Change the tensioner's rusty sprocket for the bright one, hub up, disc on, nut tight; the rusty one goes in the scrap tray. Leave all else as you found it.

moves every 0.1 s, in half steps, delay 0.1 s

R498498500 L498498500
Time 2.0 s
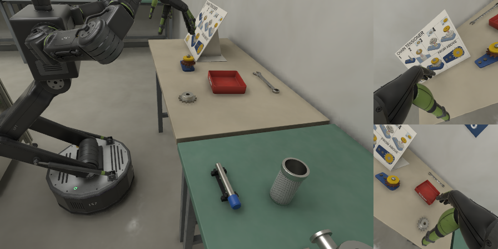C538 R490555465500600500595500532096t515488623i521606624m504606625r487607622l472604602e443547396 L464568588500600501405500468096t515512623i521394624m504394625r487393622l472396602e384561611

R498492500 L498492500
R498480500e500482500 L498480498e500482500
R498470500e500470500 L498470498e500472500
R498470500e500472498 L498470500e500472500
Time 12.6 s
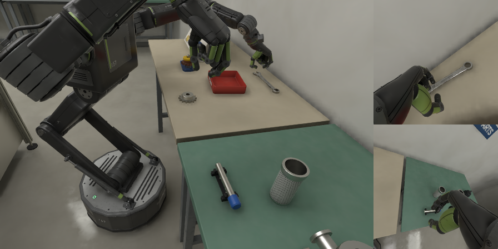C538 R511550369489599513591515462023t515528625i524566626m506566625r490540566l479539560e438540337 L592604499500600500403500478016t517475606i518431608m506456574r490459566l478461560e509545544

R498522532524518522500e518490512
R496524532524520522500e512488510
R496522532524520520500e514496508
R496522532524518522500e512496508
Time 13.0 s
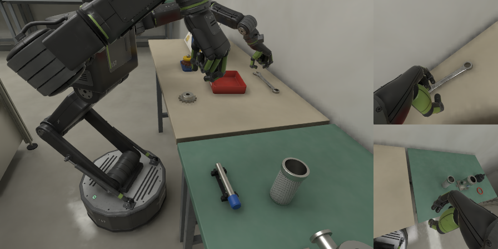C538 R510555377477592533581537454023t515528625i524566626m506566625r490540566l479539560e442539339 L592604499500600500403500478016t517475606i518431608m506456574r490459566l478461560e509545544

R496522530524518522500e512496508
R496522530524518522500e512506506
R496526530526520522500
R496526530524520522500
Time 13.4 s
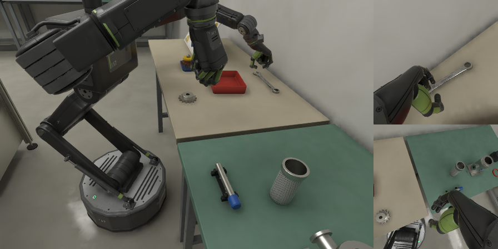C538 R509561384468579552566558453023t515528625i524566626m506566625r490540566l479539560e444540341 L592604499500600500403500478016t517475606i518431608m506456574r490459566l478461560e509545544

R496524532524518522500
R494524532524518520500
R494524532524518520500
R494526532524520522500
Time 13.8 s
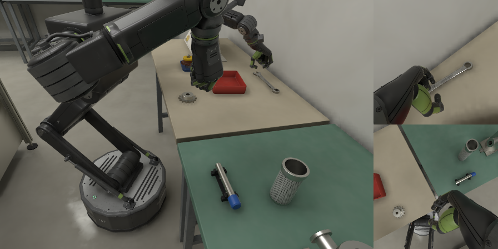C538 R509566392465563570549575456023t515528625i524566626m506566625r490540566l479539560e446544340 L592604499500600500403500478016t517475606i518431608m506456574r490459566l478461560e509545544

R494526530524520522500
R494526530524518522500
R494524532524518522500
R494524532524518522500
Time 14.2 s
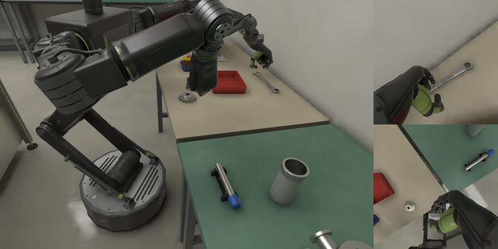C538 R508571399467543584529589466023t515528625i524566626m506566625r490540566l479539560e447550340 L592604499500600500403500478016t517475606i518431608m506456574r490459566l478461560e509545544

R492526532524520520500
R492526532524520520500
R492526532524518520500
R494522528522516518500
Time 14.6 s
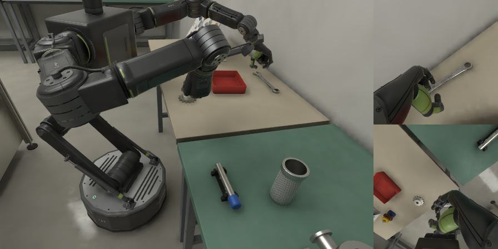C538 R507576407475523594511597479023t515528625i524566626m506566625r490540566l479539560e446557338 L592604499500600500403500478016t517475606i518431608m506456574r490459566l478461560e509545544

R494516522516512514500
R496506512508506508500
hold
hold
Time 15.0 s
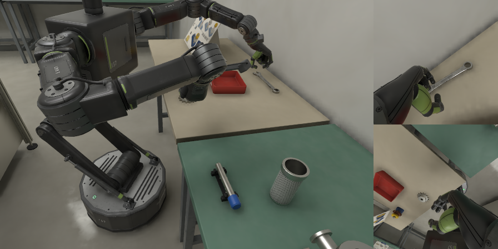C538 R507578410479514597503599486023t515528625i524566626m506566625r490540566l479539560e445560338 L592604499500600500403500478016t517475606i518431608m506456574r490459566l478461560e509545544

hold
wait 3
L516516502500502500500
L532532504500504500500
L540540506500506500500
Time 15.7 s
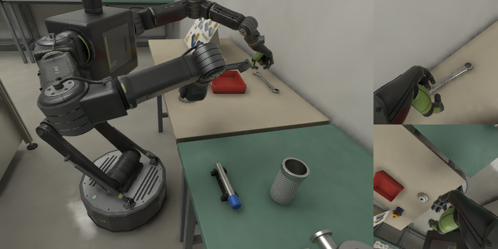C538 R507578410479514597503599486023t515528625i524566626m506566625r490540566l479539560e445560338 L595607500500600500402500479016t517475606i518431608m506456574r490459566l478461560e511548542

L540540504
L534538506500504498500
L526536504500504498500
L516530502
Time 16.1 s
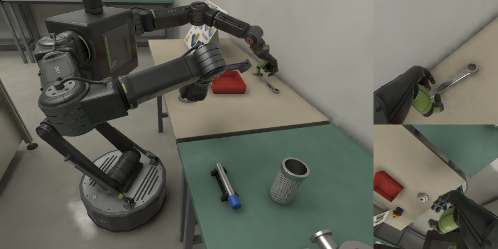C538 R507578410478514597503599486023t515528625i524566626m506566625r490540566l479539560e445560338 L603616501500600500402500483016t517475606i518431608m506456574r490459566l478461560e514554536

L504526500
L500522500
L498520500
L498512500e502500492
